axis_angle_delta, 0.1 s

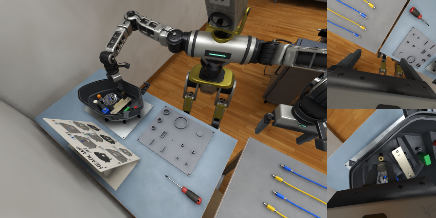R 243 -529 153, -1 1 -100, 64 77 0, 23. L 459 240 366, 0 0 -100, 0 -100 0, 110. Base. Camera 763 -15 836, -52 -23 -82, -32 94 -7

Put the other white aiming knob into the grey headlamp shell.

right position: -0.1 -0.1 -1.3; rotation: -0.91 -0.04 0.40 0.5; gripper: 0.0
left position: 0.0 0.0 0.0
